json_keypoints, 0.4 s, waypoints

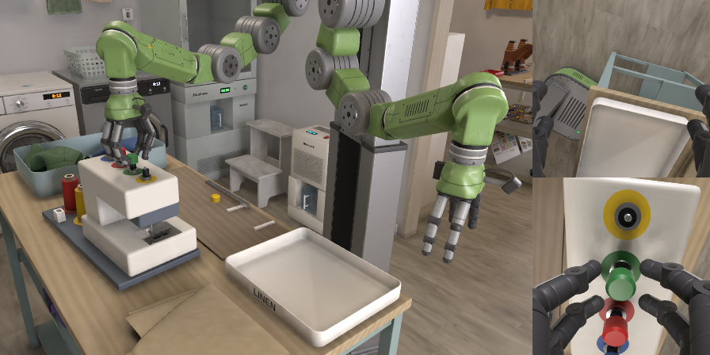R 584 118 1047, -1 0 -100, 85 52 0, 33, tips 19 -24 147, 18 24 147, -18 24 147, -18 -25 146. L 47 587 997, 0 0 -100, 84 55 0, 126, tips 18 74 147, 18 -74 147, -18 -74 147, -18 74 147. Base. Camera 619 1169 1422, -31 -87 -39, -94 33 1
{"right": {"points": [584.3, 117.8, 1166.7, 561.2, 104.6, 1046.8, 606.2, 132.1, 1046.6], "thumb": [18.9, -24.3, 147.0], "index": [18.4, 24.4, 146.8], "middle": [-18.4, 24.2, 146.7], "ring": [-18.4, -24.8, 146.4]}, "left": {"points": [47.3, 587.4, 1117.3, 108.3, 627.3, 997.1, -14.0, 547.2, 997.4], "thumb": [18.4, 74.0, 146.6], "index": [18.4, -74.1, 146.5], "middle": [-18.4, -74.1, 146.5], "ring": [-18.4, 74.1, 146.5]}, "base": [0.0, 0.0, 0.000]}

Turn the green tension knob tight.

{"right": {"points": [584.0, 118.6, 1169.2, 580.8, 92.2, 1049.3, 585.6, 144.5, 1049.1], "thumb": [18.9, -24.1, 147.0], "index": [18.4, 24.2, 146.8], "ring": [-18.4, -24.9, 146.5]}, "left": {"points": [46.9, 587.2, 1117.5, 108.0, 627.1, 997.5, -14.2, 547.0, 997.6]}, "base": [0.1, 0.0, 0.000]}
